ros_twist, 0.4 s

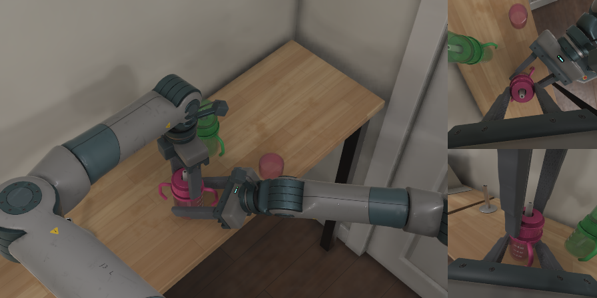R 638 309 40, 41 77 -49, 88 -47 0, 64. L 634 302 111, 0 0 -100, -90 -44 0, 63. Base. Camera -73 294 1141, 60 -6 -80, -12 -99 -2

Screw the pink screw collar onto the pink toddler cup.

right_twist: {linear: {x: 0.000, y: 0.000, z: 0.000}, angular: {x: 0.00, y: 0.00, z: 0.00}}
right_gripper: {position: 0.049}
left_twist: {linear: {x: 0.002, y: 0.001, z: -0.002}, angular: {x: -0.01, y: 0.00, z: -2.09}}
left_gripper: {position: 0.047}
cmd_vel: {linear: {x: 0.000, y: 0.000}, angular: {z: 0.000}}
